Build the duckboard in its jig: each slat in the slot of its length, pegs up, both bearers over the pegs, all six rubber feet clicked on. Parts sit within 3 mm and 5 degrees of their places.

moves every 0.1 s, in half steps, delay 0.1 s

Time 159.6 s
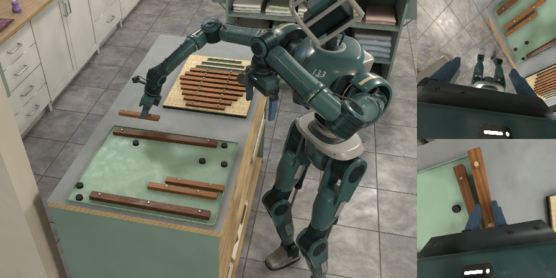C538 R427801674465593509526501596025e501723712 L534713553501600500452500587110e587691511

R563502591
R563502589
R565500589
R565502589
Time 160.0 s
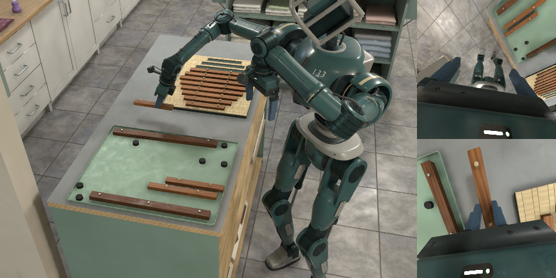C538 R441801694465593509526501596025e516723730 L534713553501600500452500587110e587691511

R563502591500498500500
R563502591
R563502589e593508544
R563500589e591510539
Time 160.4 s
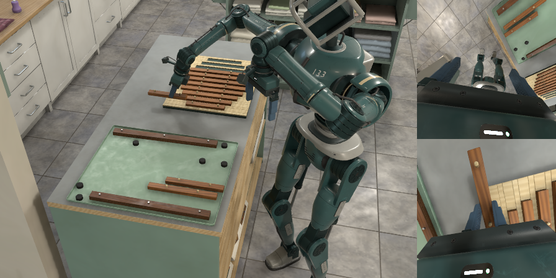C538 R455802714465593509525501597025e536724743 L534713553501600500451500587110e587692511

R565502589e594508532
R565502591e591502524
R563502591e585498517
R563500591e584498512
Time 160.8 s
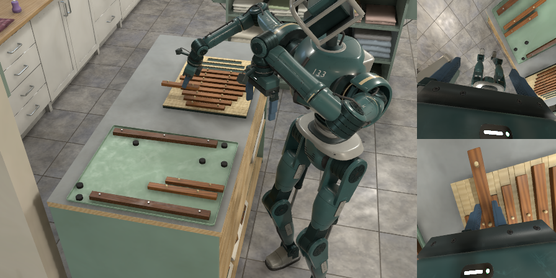C538 R469802734465593509525501597025e555725749 L534713553501600500452500587110e587691511

R563500589500498500500e579498506
R565502591e572498502
R563502591e569498498
R563500591e562498496
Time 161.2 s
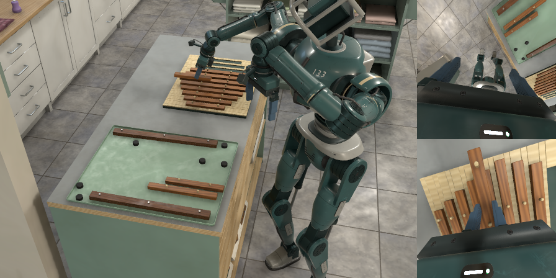C538 R483803754465593508524501597025e572725750 L534713553501600500451500587110e587691511

R563500589e552504494
R563500589502500498500e547506492
R563502589
R563500591
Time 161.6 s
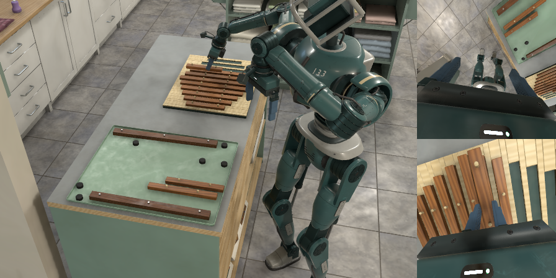C538 R497803774466594509525500597025e583726748 L534714553501600500451500587110e587692511

R563498591
R563500591500498502500
R561500592
R561504588
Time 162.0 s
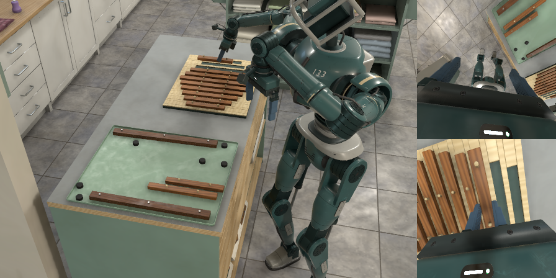C538 R511803794465593508524500597025e587729747 L534713553500600500452500587110e587691511

R555510581
R538522556
R520528531
R509520513
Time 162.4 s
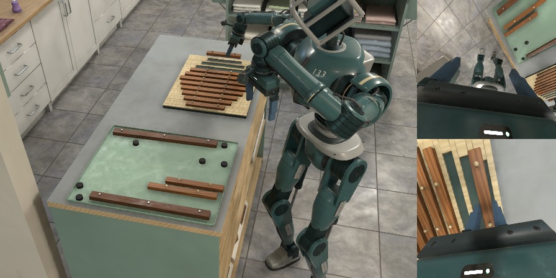C538 R520808806466594508524500597025e585735747 L534713553500600500452500587110e587691511

hold
hold
hold
hold
R504516501511500494500
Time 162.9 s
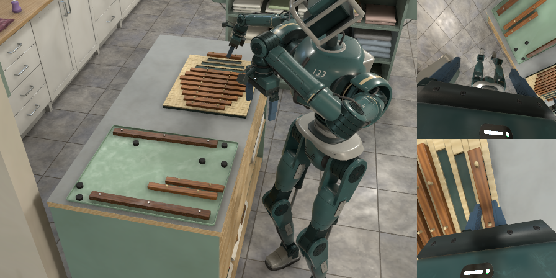C538 R520809807466594508524500597025e584735747 L534713553501600500451500587110e587691511

R506530501520500488500
R506528499516500491500
R502516500507500494500
R496506501
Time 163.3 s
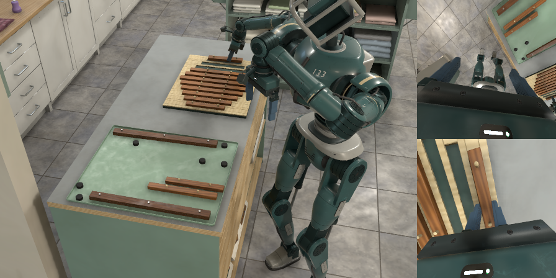C538 R521814807472594519523488596025e585734747 L534713553501600500452500587110e587691511

R490504502
R490506502500500502500
R496508501501500504500
R497506495
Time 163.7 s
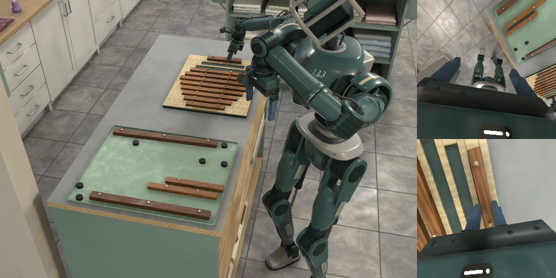C538 R520815807470593519523488596025e585735747 L534713553500600500452500587110e587691511

R498504488496500501500
R503506495487500505500
R506506501479500506500
R504504501485500505500
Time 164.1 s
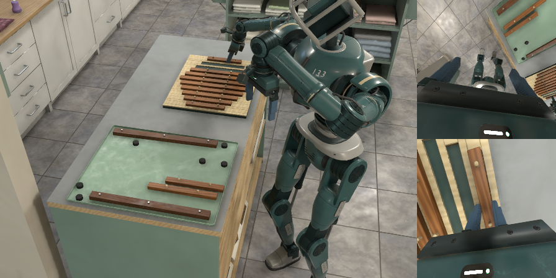C538 R520815806468594511524496597025e583738746 L534713553501600500452500587110e587691511

hold
hold
R500500500500500500514
R498500500500500500507
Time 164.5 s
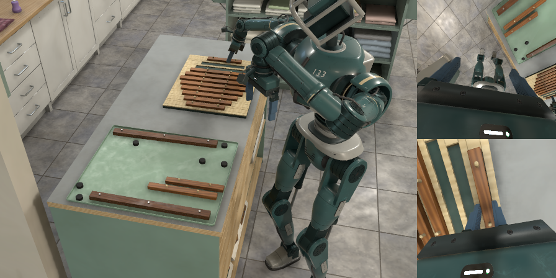C538 R520816806467594509524499597028e583739746 L534713553501600500452500587110e587691511

hold
hold
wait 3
R499474496500500500503
R496452489
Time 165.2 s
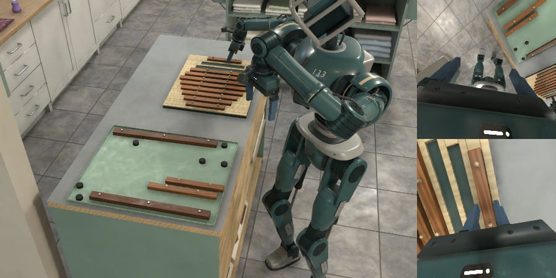C538 R520815806467594509524499597034e583737747 L534713553501600500452500587110e587691511

R483448458
R469458427
R459474408498500498500
R457490400
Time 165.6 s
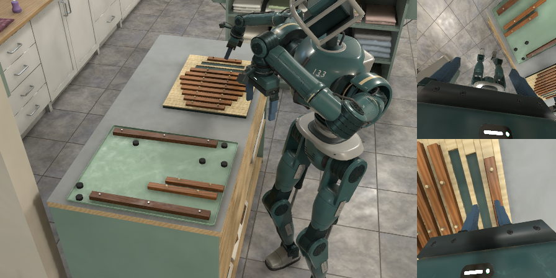C538 R515805795467594510524498597035e589728746 L534713553501600500452500587110e587691511

R459498398500500498500
R461502396500500498500
R460502394498500498500
R462502395497500496500e481488506
